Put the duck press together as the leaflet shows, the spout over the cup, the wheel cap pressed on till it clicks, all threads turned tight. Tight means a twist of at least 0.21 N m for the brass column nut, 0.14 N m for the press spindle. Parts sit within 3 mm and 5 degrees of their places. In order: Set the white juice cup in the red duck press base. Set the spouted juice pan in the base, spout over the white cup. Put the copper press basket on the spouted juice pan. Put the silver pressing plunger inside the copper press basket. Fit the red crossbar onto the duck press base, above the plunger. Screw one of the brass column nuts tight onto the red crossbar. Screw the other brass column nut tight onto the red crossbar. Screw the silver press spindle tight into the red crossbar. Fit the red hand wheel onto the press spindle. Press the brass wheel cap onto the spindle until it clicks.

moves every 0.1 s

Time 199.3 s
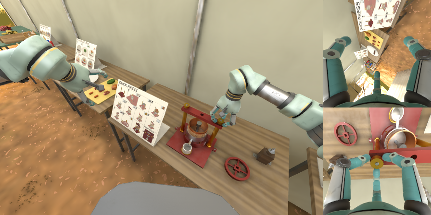C544 R572618348500600500467500594038t500472646i524511646m476513646e613566291 L426571355489575566514567427130t500574647i563464647m437464647e369538286 E506544

Ri501503501m499502501
hold
Ri500501500
Ri500501500
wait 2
R500499499500477500500
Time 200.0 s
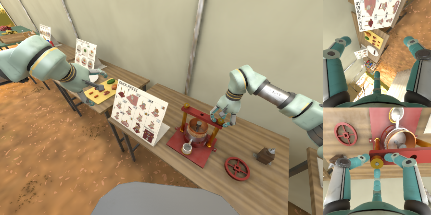C544 R572618348500600500467500594042t500471647i525514647m475515647e613566291 L425571355489575566514567427130t500574647i563464647m437464647e369538286 E506544

R500499499500454500500
R500499499500435500500
R501499498500431500500
R501498499500430500500
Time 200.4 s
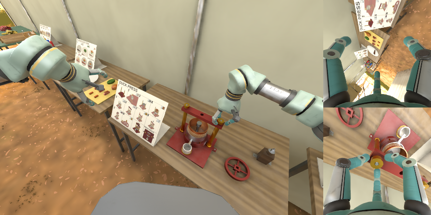C544 R572618348500600500413501549042t500471647i525514647m475515647e614562291 L425571355489575566514567427130t500574647i563464647m437464647e369538286 E506544

R501498499500430501500
R500499499500430501500
R500499498500434500500t500504500i496498500m504498500
R500499498501454500500t500508500i493496500m508496500
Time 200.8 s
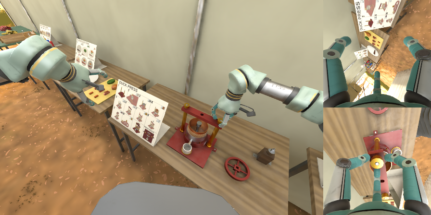C544 R572618348500600500404500471038t500473647i523514647m476514647e614557291 L425571355489575566514567427130t500574647i563464647m437464647e369538286 E506544

Rt500505499i494497498m506496498
Rt500503500i498499500m503498500
R500499499500504500500i498499500m504497500
R500499499500524500500t500505498i495497498m505497498
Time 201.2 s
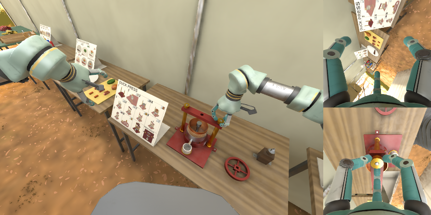C544 R572618348500600500407500462029t500477647i520512647m481511647e615556291 L425571355489575566514567427130t500574647i563464647m437464647e369538286 E506544

R500499499500546500500t500508497i491495496m509495496
R500499499500563500500t500508497i490494496
R501498499500568500500t500509497i490494496m509492495
R501498498500570500500t500511496i488495495m508488494
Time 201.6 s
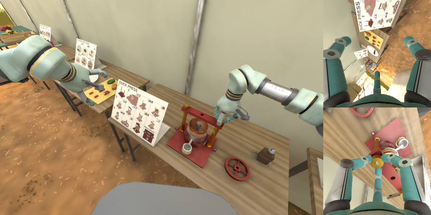C544 R572618348500600500405500531026t500479646i520507646m484512646e614559291 L425571355489575566514567427130t500574647i563464647m437464647e369538286 E506544

R500499498500566500500t500513494i484497493m510487493
R500499499500548500500i483499493m511486492
Rt500512494i480501492m512482490
Rt500513494i478505492m511478490
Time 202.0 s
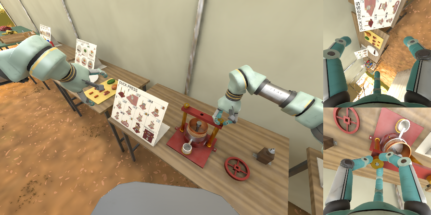C544 R572618348500600500432500574025t500480646i520502645m487516645e614563291 L425571355489575566514567427130t500574647i563464647m437464647e369538286 E506544

Ri477507492m509477490
Ri477508492m508476491
Rt500510496i483504494m509483493
Rt500503499i495501499m503494499
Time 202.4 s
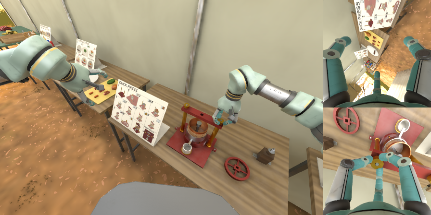C544 R572618348500600499432500574025t500480646i520502645m487516645e614563291 L425571355489575566514567427130t500574647i563464647m437464647e369538286 E506544

Rt500499500i501500500m500501500
Rt500498500i502501500m498501500
Rt500497500i502503500m497501500
Rt500496500i503504500m496501500
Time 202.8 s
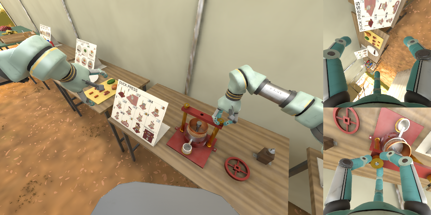C544 R572618348500600500433500574031t500476646i523503645m485518645e614563291 L426571355489575566514567427130t500574647i563464647m437464647e369538286 E506544

Rt500494500i504507501m493500501
Ri502509501m492498501
Ri501508501
Ri500506501m496498500
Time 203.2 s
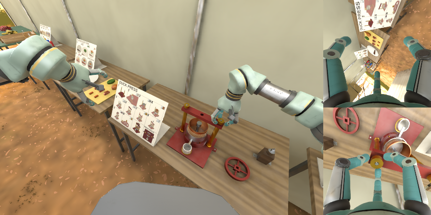C544 R572618348500600500433500574040t500471646i525512646m477516646e614563291 L426571355489575566514567427130t500574647i563464647m437464647e369538286 E506544

hold
Rm498499500
Ri500501500
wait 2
R500486498
R501474498501500500500t500496500i503502500m496502500
